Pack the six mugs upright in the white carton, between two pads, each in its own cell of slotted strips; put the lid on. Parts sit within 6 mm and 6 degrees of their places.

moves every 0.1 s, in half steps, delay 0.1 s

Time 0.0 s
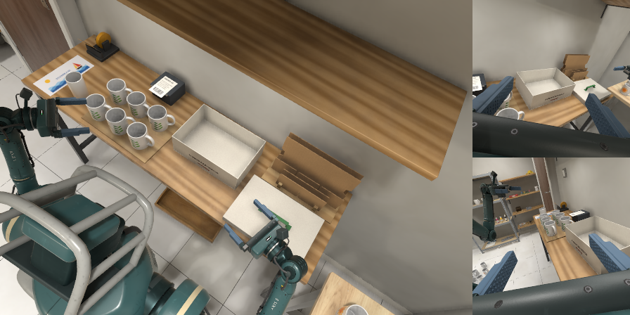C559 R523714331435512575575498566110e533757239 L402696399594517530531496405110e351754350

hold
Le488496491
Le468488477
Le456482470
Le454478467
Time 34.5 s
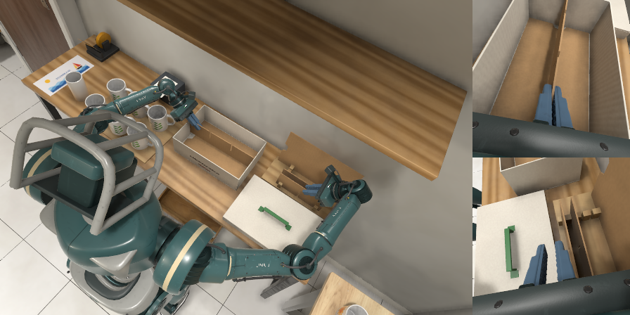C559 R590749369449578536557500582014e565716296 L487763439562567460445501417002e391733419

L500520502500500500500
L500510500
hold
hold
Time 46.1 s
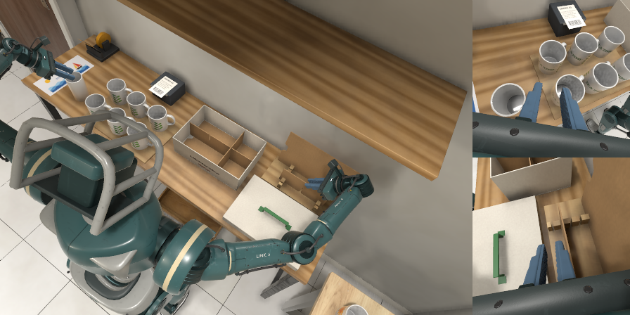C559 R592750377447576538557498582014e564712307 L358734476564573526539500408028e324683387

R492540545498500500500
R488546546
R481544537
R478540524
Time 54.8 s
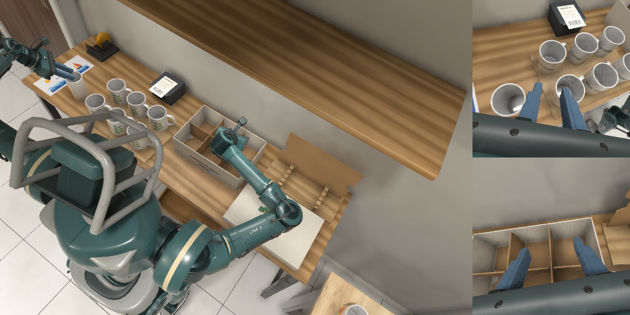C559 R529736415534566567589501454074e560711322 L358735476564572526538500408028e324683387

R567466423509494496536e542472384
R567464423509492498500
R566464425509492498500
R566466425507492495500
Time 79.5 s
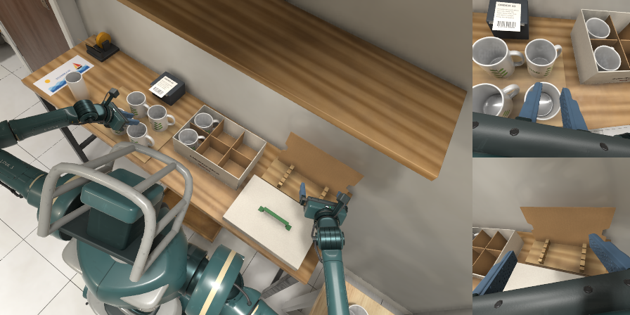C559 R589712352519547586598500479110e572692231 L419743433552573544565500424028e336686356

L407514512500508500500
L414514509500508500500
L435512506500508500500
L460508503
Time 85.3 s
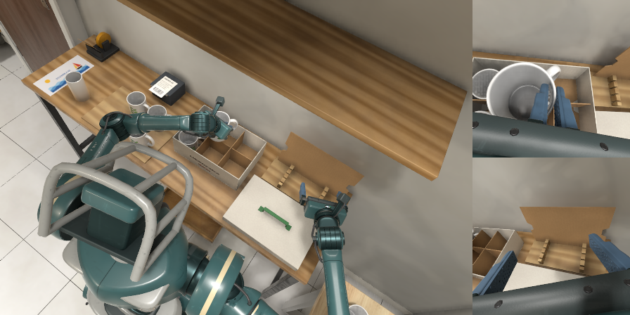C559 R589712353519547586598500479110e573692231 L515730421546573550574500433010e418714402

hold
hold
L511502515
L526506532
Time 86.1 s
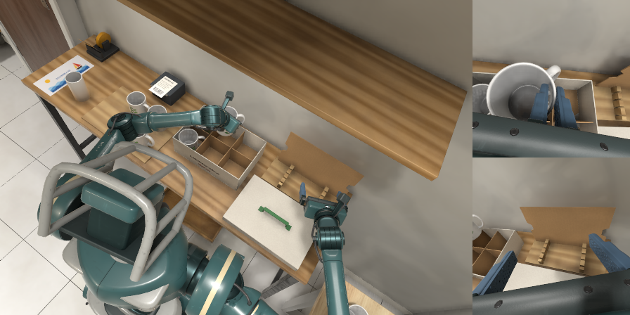C559 R589712353519547586598500479110e572692231 L523733431545573551574501433010e425713401

L499562506
L494566501
L491566496
L491560496
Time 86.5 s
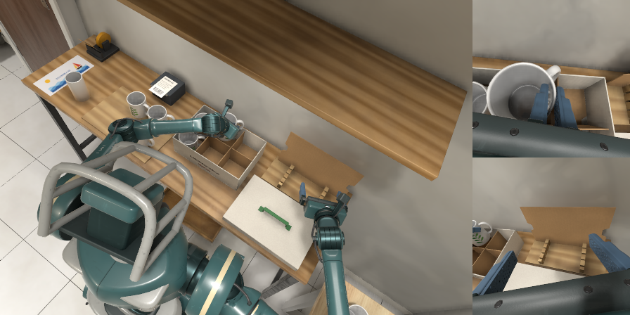C559 R589712353519547586598500479110e572692231 L523749433545573551574501433010e423721399

L493562496
L496562499
L498550500
L498536500
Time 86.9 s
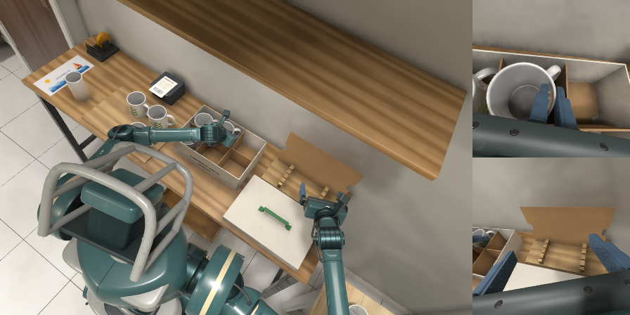C559 R589712353519547586598500479110e572692231 L522762433545573551574501433010e422727397

L498522498
L500516498
hold
L498502500
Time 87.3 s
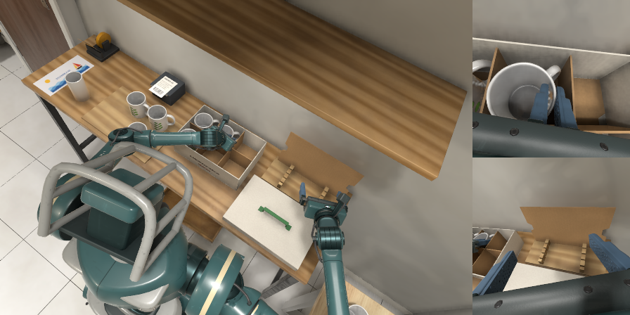C559 R589712353519547586598500479110e572692231 L522766432545573551574501433010e422729396

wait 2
L500502500500500500510
L500502500500500502507
hold
L500500500
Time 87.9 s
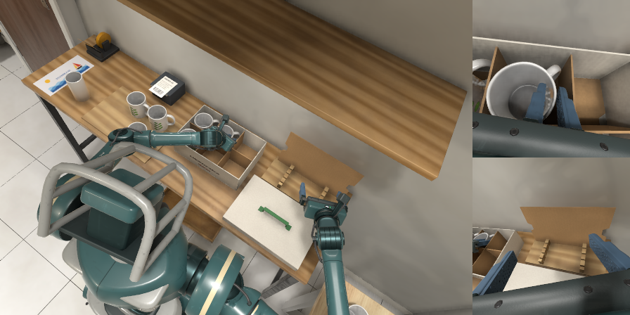C559 R589712353519547586598500479110e572692231 L522766432545573551574501433017e422729396

hold
hold
L500478500
L498454500
L493430503e492464517
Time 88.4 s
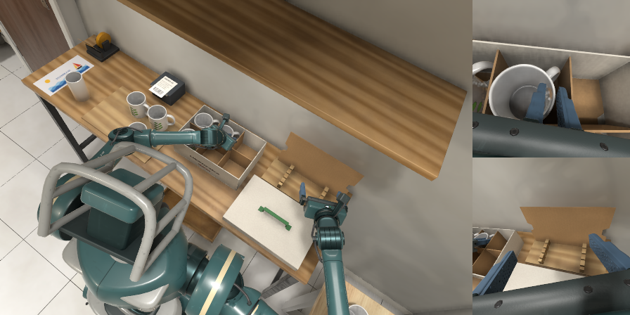C559 R589712353519547586598500479110e572692231 L522763432545573551574501433017e422728397

L482418506500502500500
L452432514500506500500
L421456521500510500500
L406472526500510500500
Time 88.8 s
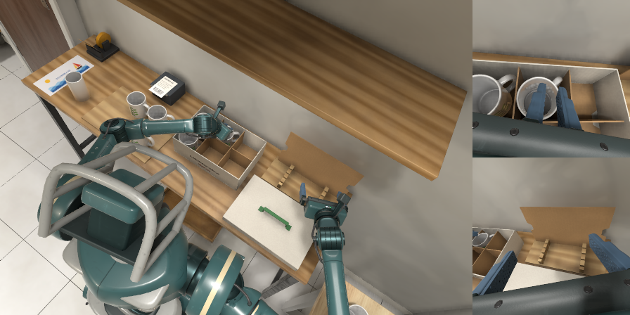C559 R589712352519547586598500479110e572692231 L514749434546573550572501431017e416721400

L404478526500510500500
L406480524498512500500
L404482526498512500500
L402484527500512500500
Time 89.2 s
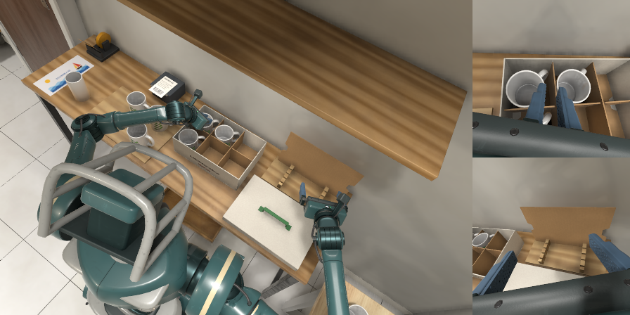C559 R589712353519547586598500479110e572692231 L493743440551573545566501425017e395718401

L402486527500512502500
L402490525500510502500
L402496525500510500500
L402500527500512500500
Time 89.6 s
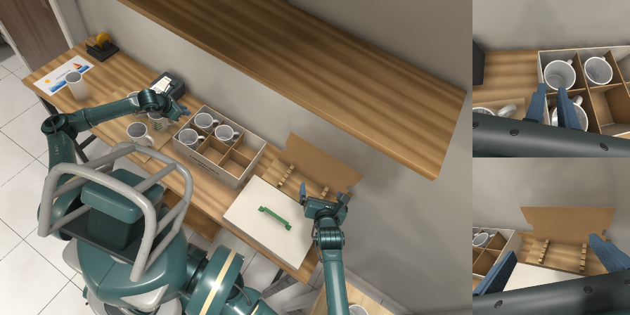C559 R589712353519547586598500479110e572692231 L471741446554573541559501419017e375714396

L402502527498512502511
L402504527498512502500
L402508527500512500500
L402512525500510500500
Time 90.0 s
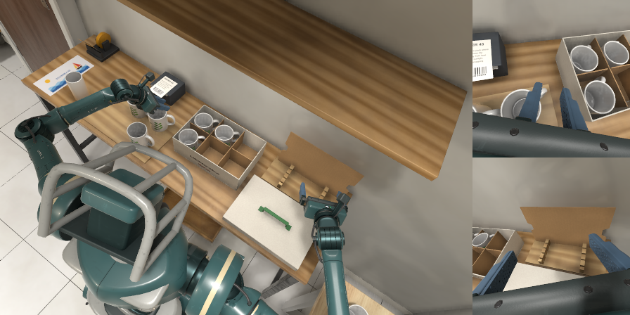C559 R589712353519547586598500479110e572692231 L447742452558573534551500414028e357710385

L402514525500510502500
L400514527500512502500
L402514525500512502500
L406512524500510500500
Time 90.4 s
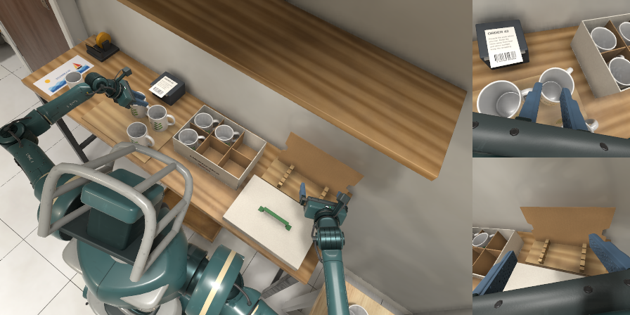C559 R589712353519547586598500479110e572692231 L428744457561574530544500410028e351707380

L415512522500510500500
L434508518500508502500
L457506511500506502500
L480502506
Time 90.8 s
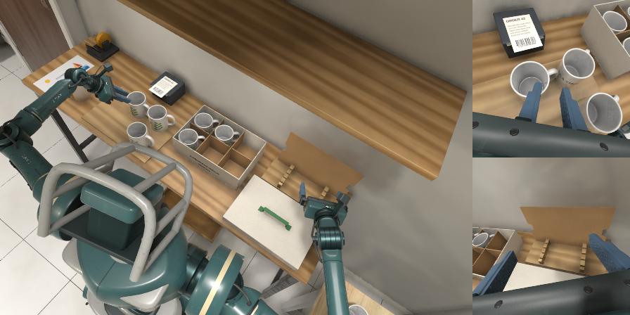C559 R589712353519547586598500479110e572692231 L411746462563574525538500407028e349706377

hold
hold
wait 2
L498500502500506500500
L495502503500514500500
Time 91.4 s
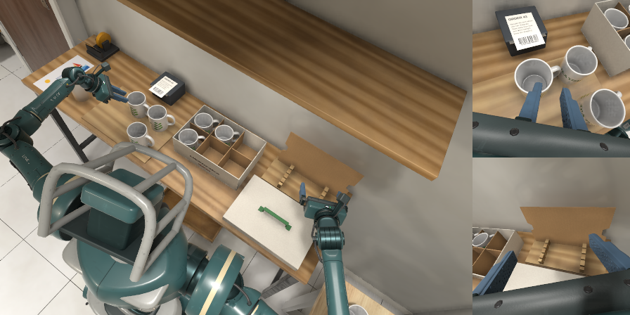C559 R589712353519547586598500479110e572692231 L410746462563574525537500407028e349707378

L490502506500522500500
L490504506500526500500e526506528
L505526507500524500500
L519550508500520500500
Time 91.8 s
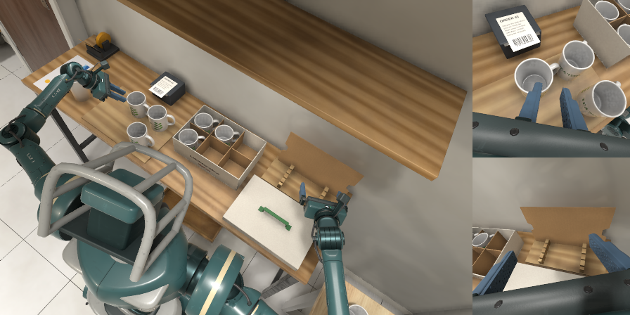C559 R589712353519547586598500479110e572692231 L409747463566574516523500403028e353708381

L529562507500512502500
L534560505
L534550504
L532540505
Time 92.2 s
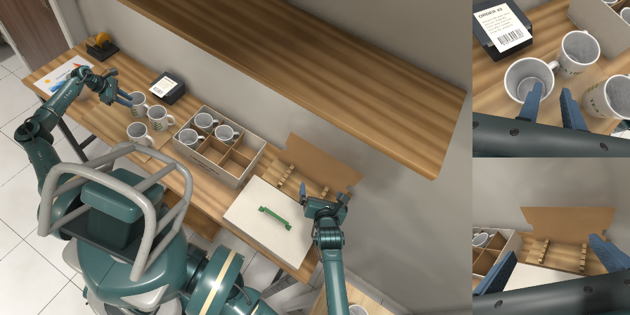C559 R589712353519547586598500479110e572692231 L415760464567574509513500401028e360714387

L526530504
L520522502
L512512503
L504504501
